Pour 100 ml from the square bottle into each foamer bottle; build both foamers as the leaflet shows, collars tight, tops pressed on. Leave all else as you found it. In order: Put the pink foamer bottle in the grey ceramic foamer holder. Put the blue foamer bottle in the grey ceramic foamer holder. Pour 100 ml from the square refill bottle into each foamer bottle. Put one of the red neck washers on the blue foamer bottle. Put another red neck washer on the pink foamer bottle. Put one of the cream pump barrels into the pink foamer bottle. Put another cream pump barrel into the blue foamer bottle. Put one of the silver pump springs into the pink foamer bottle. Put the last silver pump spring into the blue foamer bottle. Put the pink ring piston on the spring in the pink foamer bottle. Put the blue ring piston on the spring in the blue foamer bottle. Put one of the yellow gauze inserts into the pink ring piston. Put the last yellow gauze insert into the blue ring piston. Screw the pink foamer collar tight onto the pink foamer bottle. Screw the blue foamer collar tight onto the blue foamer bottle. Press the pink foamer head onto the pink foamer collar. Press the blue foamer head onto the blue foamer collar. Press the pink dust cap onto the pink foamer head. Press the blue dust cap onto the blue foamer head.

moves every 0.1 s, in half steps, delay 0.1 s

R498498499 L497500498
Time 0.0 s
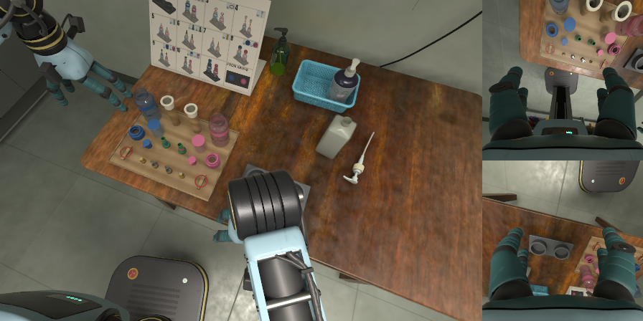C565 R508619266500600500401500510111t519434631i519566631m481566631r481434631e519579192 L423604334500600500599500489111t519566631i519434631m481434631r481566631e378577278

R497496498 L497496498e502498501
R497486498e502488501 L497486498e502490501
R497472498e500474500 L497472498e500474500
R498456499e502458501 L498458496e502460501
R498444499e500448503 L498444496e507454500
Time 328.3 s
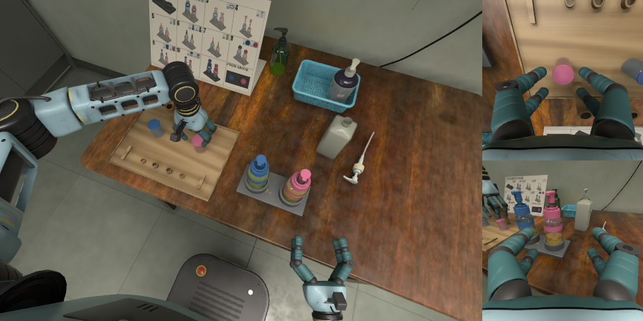C565 R547645263502506600600500498082t519451631i519549631m481549631r481451631e573601149 L468656341500600499407500536045t519531631i519469631m481469631r481531631e402591304

L499526498t500494499i500509499m500509498r500490498
L499538498t500496499i500505499m500506499r500494499
L498540499t500491498i500513497m500514497r500487497
L499538498t500501501i500498501m500498501r500502501
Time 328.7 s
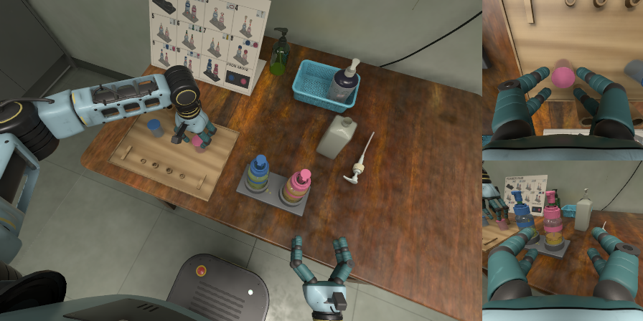C565 R547645263502507600600500498082t519451631i519549631m481549631r481451631e573601149 L468660341500600499407500536035t519526630i519475630m481475630r481524630e403593303

L499536498t500502501r500504501
L499526498r500507501
hold
Li500499500r500502500
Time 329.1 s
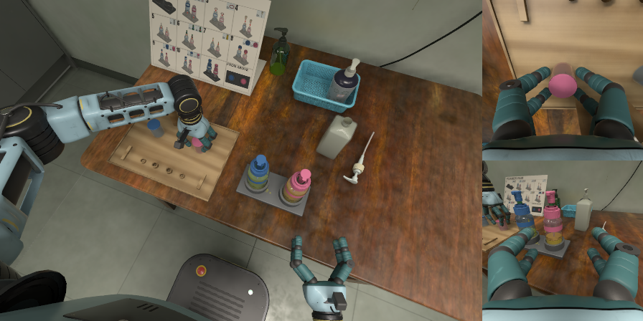C565 R547645263502507600600500498082t519451631i519549631m481549631r481451631e573601149 L468666341500600499407500536037t519527631i519474631m481474631r481526631e404595303

Lt500494500i500506500m500506500r500494500
Lt500498499i500504499m500504499r500497499
Lt500491498i500515496m500514496r500486497
Lt500496500i500505500m500505500r500496500
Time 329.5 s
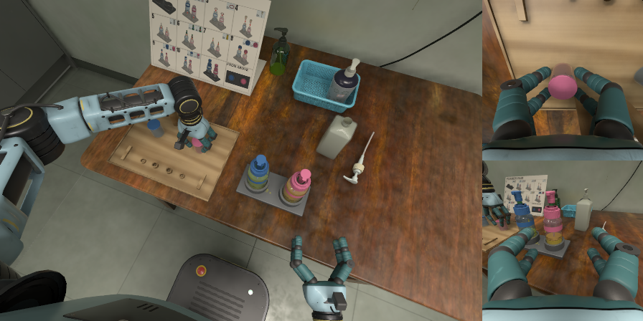C565 R547645263502506600600500498082t519451631i519549631m481549631r481451631e573601149 L468666341500600499407500536030t519523630i519477631m481477631r481524630e404595303

Li500503501r500497501
Lt500497499i500507498m500506498r500493498
Lt500488496i500520492m500519493r500481493
Lt500481492i500530485m500529485r500471486
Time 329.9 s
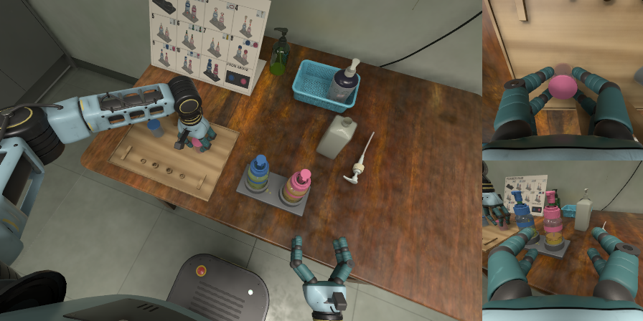C565 R547645263502506600600500498082t519451631i519549631m481549631r481451631e573601149 L468666341500600499407500536023t519520630i519481631m481481630r481520630e404595303

L499496498
L499476498i500527486m500526487
L499450498t499484493m500525488e494472506
L503418497e492464507
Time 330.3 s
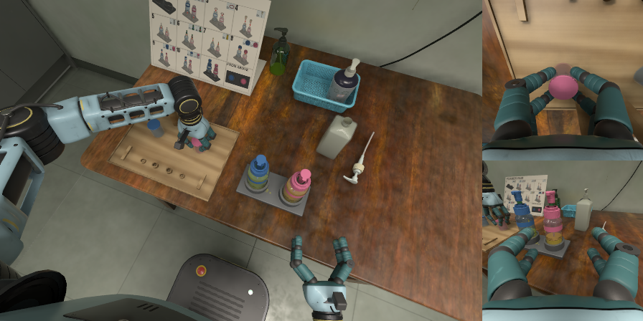C565 R547645264502506600600500498082t519451631i519549631m481549631r481451631e573601149 L468664341500600499407500536019t520518630i519483630m481484629r481518630e403594303

L513398494m500524488e497460509
L537396483e517466514
L565406472
L591422462
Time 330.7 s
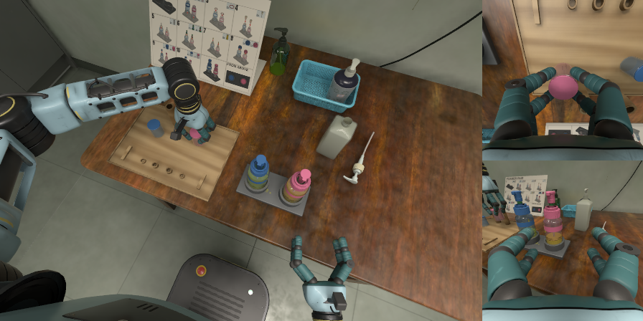C565 R547645263502506600600500498082t519451631i519549631m481549631r481451631e573602149 L472648339500600500407500536019t519518629i519483630m481484629r481518630e405587305

L606434457
L611442454
L611444454
L611444452
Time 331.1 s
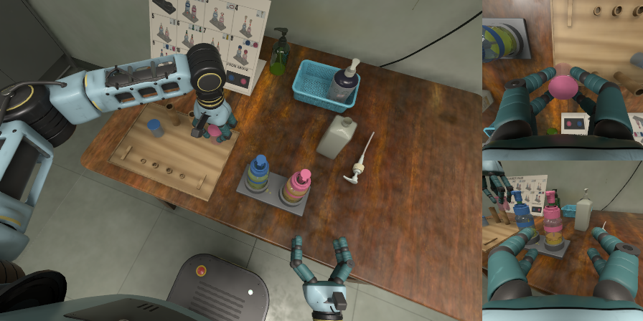C565 R547645264502506600600500498082t519451631i519549631m481549631r481451631e573602149 L490637332499600500407500536019t519518629i519483630m481484629r481518630e419585309

L609444452
L609444452e601466494
L609444452e605464487
L609444454
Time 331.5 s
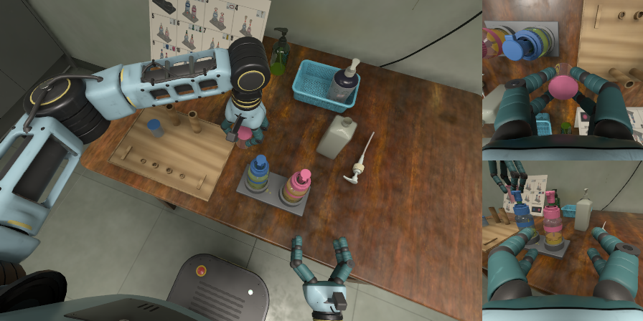C565 R547645263502506600600500498082t519451631i519549631m481549631r481451631e573601149 L509627325499600499407500536019t519518629i519483630m481484629r481518630e437580308

L611444454
L609444454
L609446452
L603452454
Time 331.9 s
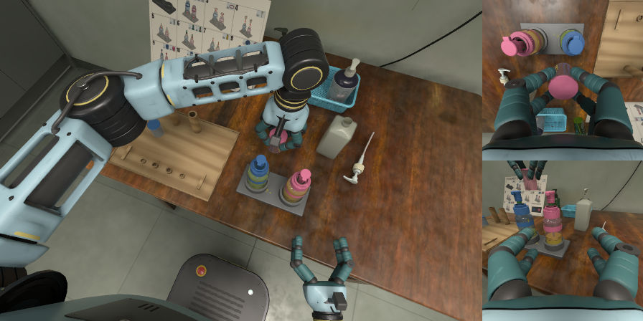C565 R547645263502506600600500498082t519451631i519549631m481549631r481451631e573602149 L528618317499600499407499536019t519518629i519483630m481484629r481518630e457574301

L594466459
L565496472
L535522485
L511528495
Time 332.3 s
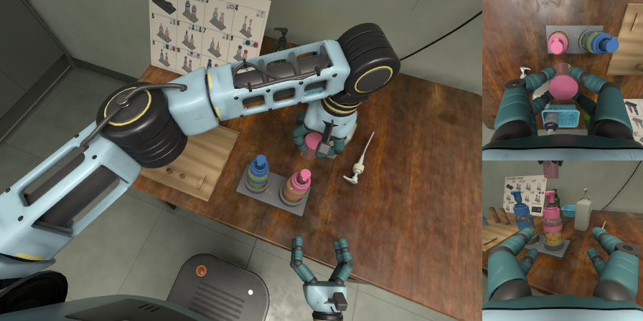C565 R548645263502506600600500498082t519451631i519549631m481549631r481451631e573602149 L543614311499600499407499536019t519518629i519483630m481484629r481518630e471571292

hold
Li501527486m501524488r501473486
hold
hold
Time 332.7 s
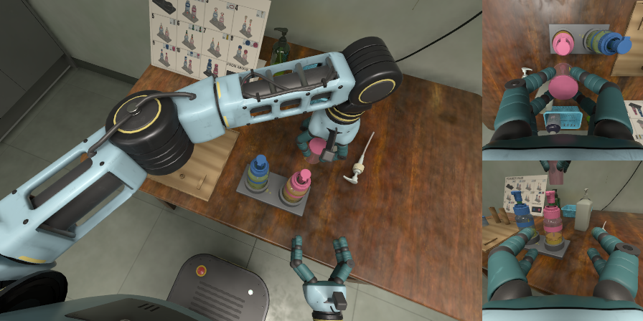C565 R547645264502506600600500498082t519451631i519549631m481549631r481451631e573602149 L544617311500600499407500536019t519518629i519483630m481484629r481518630e471572292

hold
hold
hold
hold
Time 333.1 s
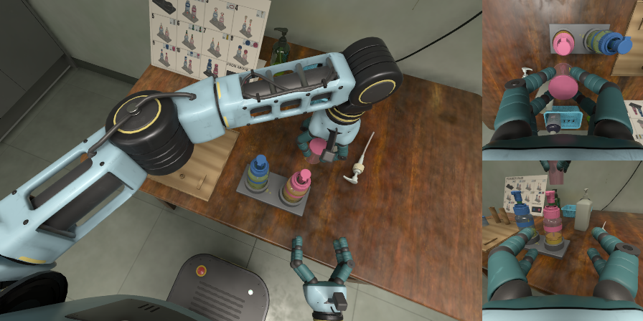C565 R547645263502506600600500498082t519451631i519549631m481549631r481451631e573602149 L544617311500600499407500536019t519518629i519483630m481484629r481518630e471572292

L496498499
hold
L494500500t499485494i501527485m501524488r501473486
Li501527485m501524488r501473486
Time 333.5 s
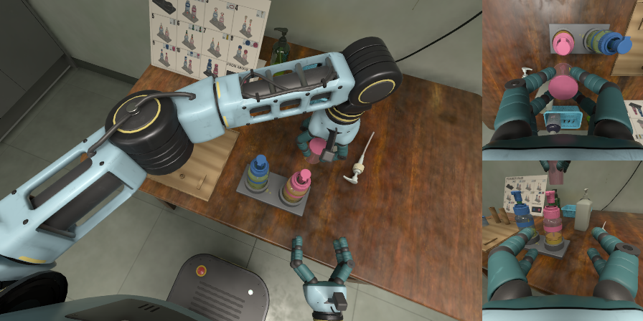C565 R547645263502506600600500498082t519451631i519549631m481549631r481451631e573602149 L544617311500600499407500536019t519518629i519483630m481484629r481518630e471572292

Li501527485m501524488r501473486
L498498499i501527486m501524488r501473486
Li501527486m501524488r501473486
L495498489i501527486m501524488r501473486
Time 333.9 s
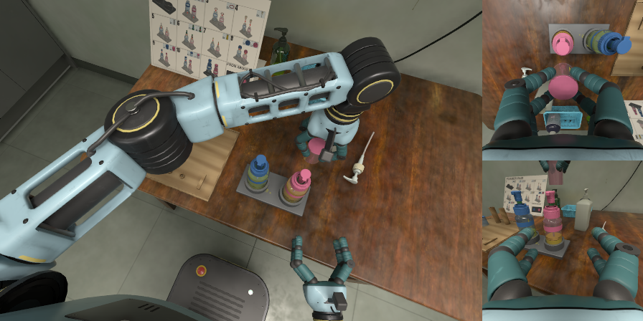C565 R547645263502506600600500498082t519451631i519549631m481549631r481451631e573602149 L544617311500600499407500536019t520518629i519483630m481484629r481518630e470572292

L487498472i501527486m501524488r501473486
L480500456i501527486m501524488r501473486e473506523
L475500447i501527486m502524488r501473486e468506524
L477508451i502527486m502524488r502473486
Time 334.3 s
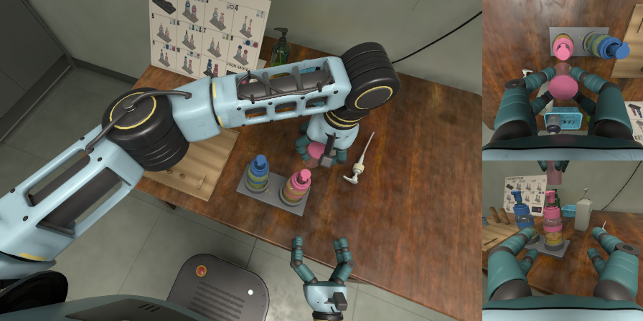C565 R547645263502506600600500498082t519451631i519549631m481549631r481451631e573601149 L542617306500600500407500536019t520518629i519483630m481484629r481518630e467573295

L483520463i502527486m502524488r502473486
L489530478500500500500i502527486m502524488r502473486
L494538487502500499500i502527486m502524488r502473486
L495540491507500496500i502527486m502524488r502473486
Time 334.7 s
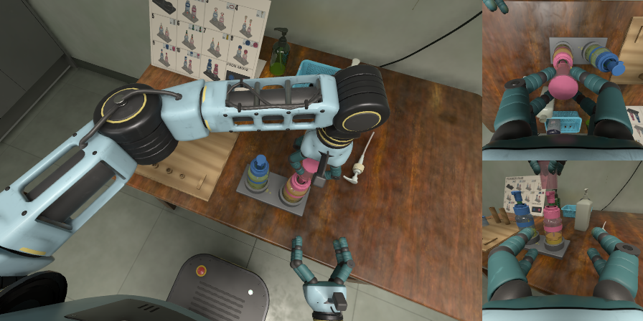C565 R547645263502506600600500498082t519451631i519549631m481549631r481451631e573602149 L540620300500600500407500536019t520518629i519483630m481484629r481518630e464576297

L493538492513500494500i502527486m502524488r502473486
L494532494513500494500i502527486m502524488r502473486
Li502527486m502524488r502473486
L497506497t498485494i502527485m502524488r502473486
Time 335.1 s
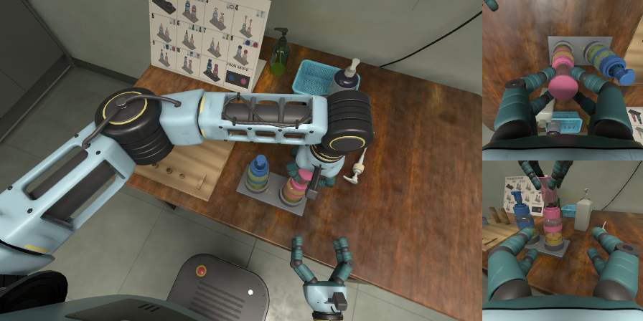C565 R547645263502506600600500498082t519451631i519549631m481549631r481451631e573602149 L540627299503600507407500536019t520518629i519483630m481484629r481518630e462579299

Li502527485m502524488r502473486
Li502527485m502524488r502473486
Li502527486m502524488r502473486
L498500499502500499500i502527486m502524488r502473486
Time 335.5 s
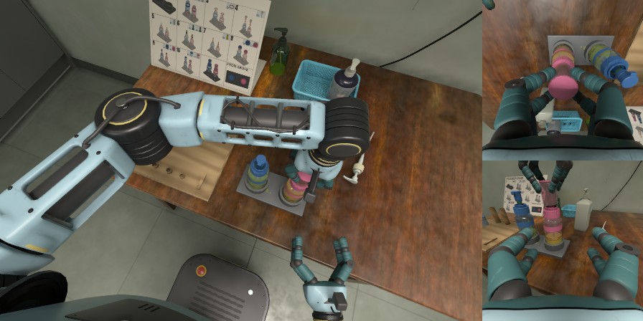C565 R547645263502506600600500498082t519451631i519549631m481549631r481451631e573602149 L540627299503600507407500536019t519518629i519483630m481484629r481518630e462579299

L498504499504500499500i502527486m502524488r502473486
L498508499506500498500i502527486m502524488r502473486
L495510497505500496500i502527486m502524488r502473486
L496508499505500496500i502527486m502524488r502473486
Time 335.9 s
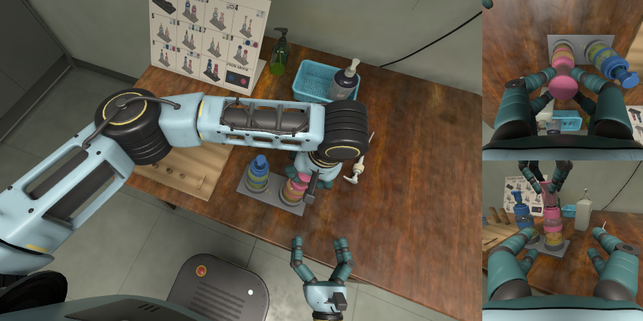C565 R547645263502506600600500498082t519451631i519549631m481549631r481451631e573602149 L540628299503599509407500536019t519518629i519483630m481484629r481518630e461579299

L498506501i502527486m502524488r502473486
L499502502498500501500i502527486m502524488r502473486
L501502504492500502500i502527486m502524488r502473486
L502500506487500506500i502527486m502524488r502473486
